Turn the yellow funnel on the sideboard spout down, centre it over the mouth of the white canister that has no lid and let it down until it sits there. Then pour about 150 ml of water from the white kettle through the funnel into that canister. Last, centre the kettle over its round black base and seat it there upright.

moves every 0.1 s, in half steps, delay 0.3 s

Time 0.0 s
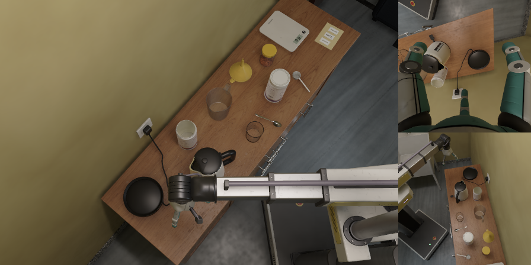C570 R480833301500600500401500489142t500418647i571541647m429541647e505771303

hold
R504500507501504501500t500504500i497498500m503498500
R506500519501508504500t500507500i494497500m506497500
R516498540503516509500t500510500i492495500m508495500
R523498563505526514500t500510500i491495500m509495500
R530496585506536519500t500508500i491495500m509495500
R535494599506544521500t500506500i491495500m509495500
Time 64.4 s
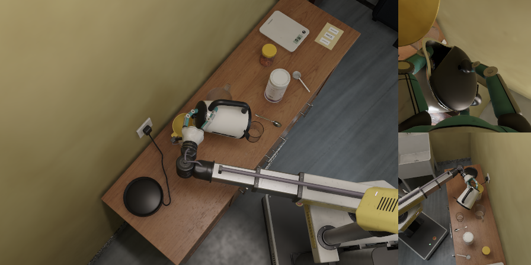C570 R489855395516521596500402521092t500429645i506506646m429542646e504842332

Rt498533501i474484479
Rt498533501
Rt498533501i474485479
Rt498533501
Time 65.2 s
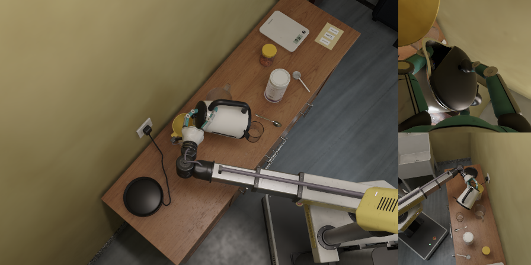C570 R489855396516521596500402521092t500429645i506506646m429543646e504842333

Rt498532501
Rt498532501m551488504
Rt498532501
Rt498532501
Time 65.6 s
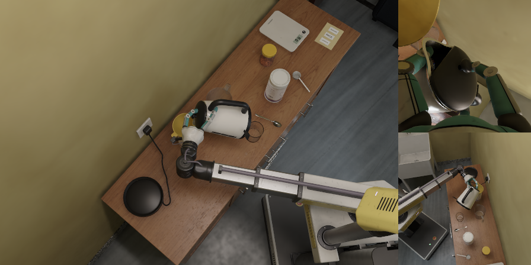C570 R489855396516521596500402521092t500429645i506506646m429543646e504842333

Rt498532501
Rt498532501
Rt498532501
R500490500502498487500t498532501
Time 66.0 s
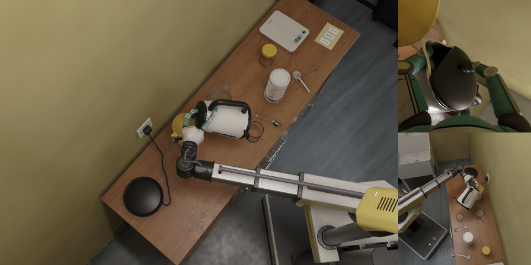C570 R489855396516521596500402521092t500429645i506506646m429543646e504842332

R497484500505496485500t498532501i474485480
R497482500505496482500t498532501
R496484498504498480500t498532501m551489504
R493488498502498479500t498532501
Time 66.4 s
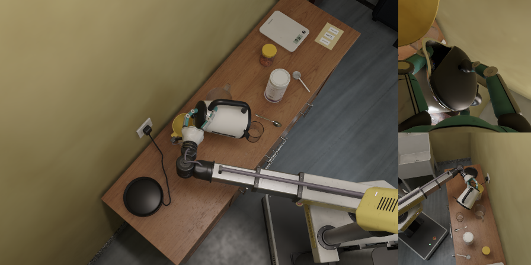C570 R488854396515520597499402520092t500429645i506506646m429543646e504842332

R493488498502498479500t497532501i474486479
R494488497502500479500t497531501m550488504
R494486497504500477500t497531501
R492486497502500476500t497531501
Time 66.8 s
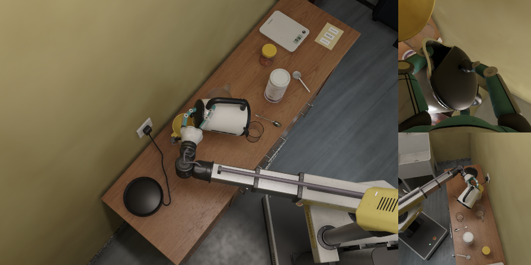C570 R487852396515517597492402518092t500429645i506506646m430543646e503842332

R493486498502498476500t497531501
R493488498502498476500t497531501
R493488498504500477500t497531501i474486480
R493488498502500479500t497531501
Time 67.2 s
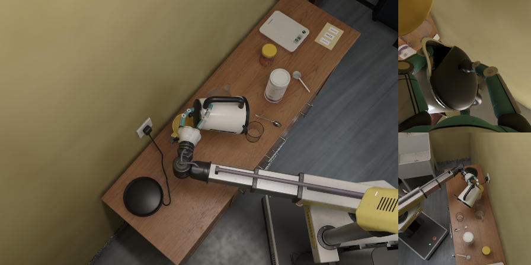C570 R485851395516515598483403517092t500429645i506506646m430543646e500842332

R494488497502498479500t500545497i465477467m551468501
R496486498501498480500
R499488499502500482500
R499490499
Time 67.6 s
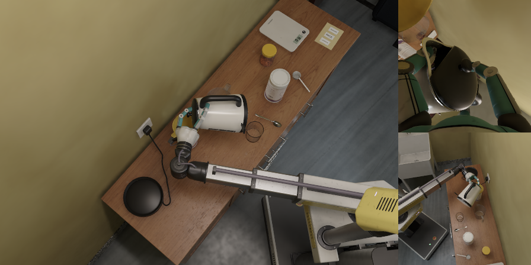C570 R483850395516512598476404516091t500429645i506505646m429542646e498842332

hold
hold
hold
hold
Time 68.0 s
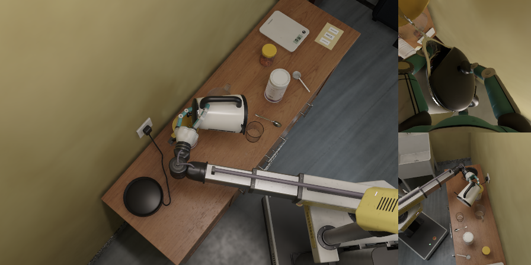C570 R483849395517511598473405516092t500429645i502505646m423538644e498842332

hold
hold
R501494499500500486500
hold
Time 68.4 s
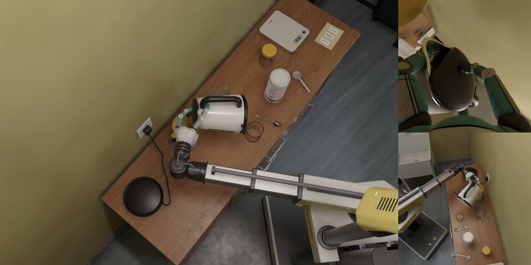C570 R483849395517511598473405516092t500429645i502505646m423538644e498842332

hold
hold
hold
hold
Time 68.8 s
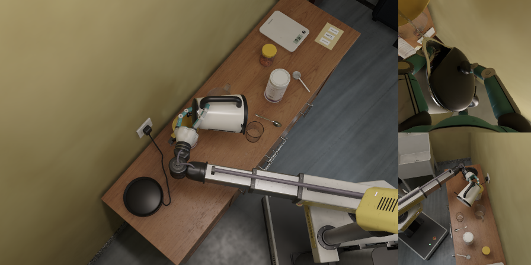C570 R483849395517511598472405516092t500429645i502505645m423538644e497842332

hold
hold
hold
hold
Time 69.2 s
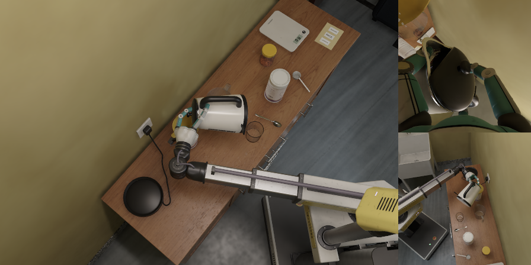C570 R483849395517511598472405516092t500429645i502505645m423538644e497842332

hold
hold
hold
hold
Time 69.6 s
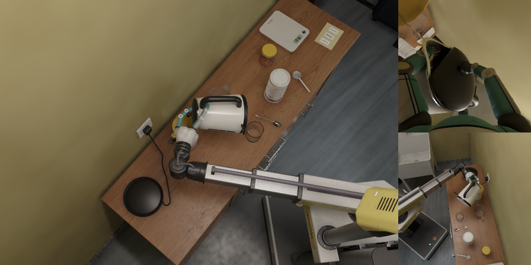C570 R483849395517511598472405516092t500429645i502505645m423538644e497842332

hold
hold
hold
hold
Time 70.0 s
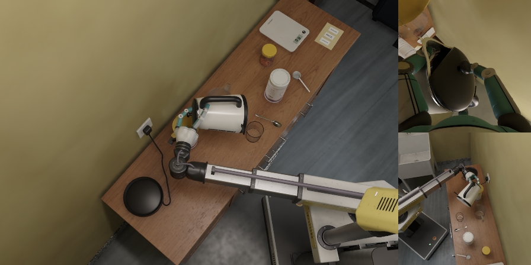C570 R483849395517511598472405516092t500429645i502505645m423538644e497842332

hold
hold
hold
hold
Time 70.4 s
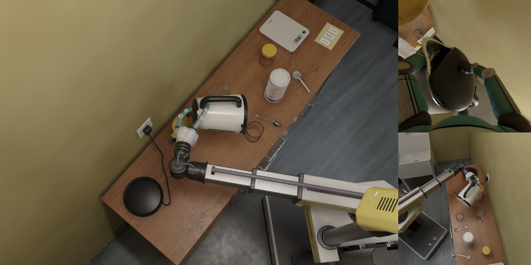C570 R483849395517511598472405516092t500429645i502505645m423538644e497842332

hold
hold
hold
hold
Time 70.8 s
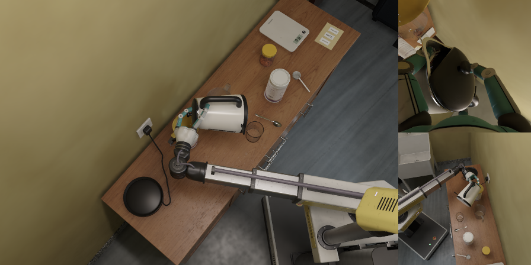C570 R483849395517511598472405516092t500429645i502505645m423538644e497842332

R500492500
R497490500502500485500
R496490498502500482500
R497490497501498480500
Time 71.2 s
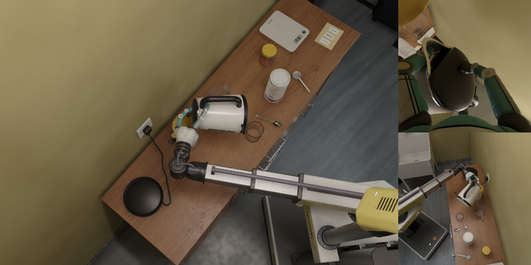C570 R483849395517511598472405516092t500429645i502505645m423538644e497842332

R497488497501498480500
R497488500502500482500
R496490498502500482500
R499490499501500483500
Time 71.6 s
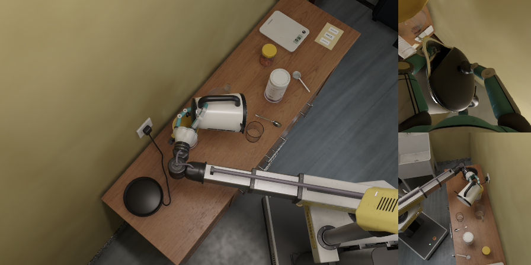C570 R482848395517510598467407515092t500429645i502505645m423538644e496842331

hold
R501492499
hold
hold
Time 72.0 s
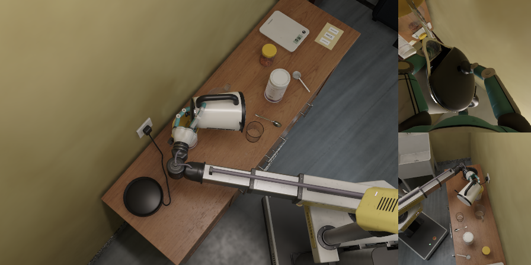C570 R481847395517509598463408514092t500429645i502505646m423538644e495842331

hold
hold
hold
hold
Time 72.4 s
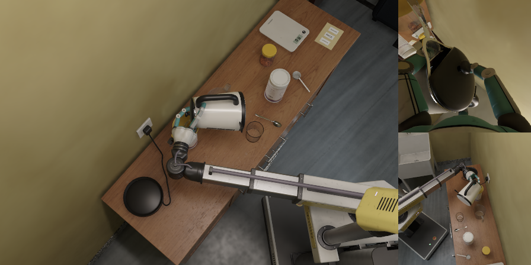C570 R481847395517509598464408514092t500429645i502505646m423538644e495842331

hold
hold
hold
hold
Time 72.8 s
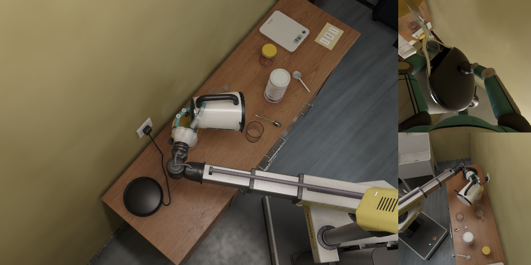C570 R481847395517509598463408514092t500429645i502505646m423538644e495842331

hold
hold
hold
hold
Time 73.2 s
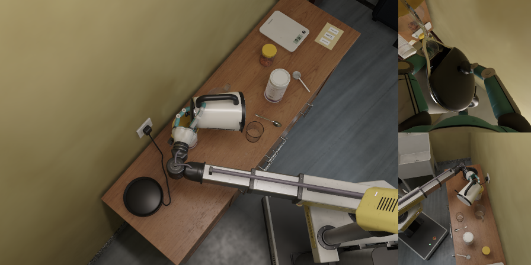C570 R481847395517508598463408514092t500429645i502505646m423538644e495842331

hold
hold
hold
hold
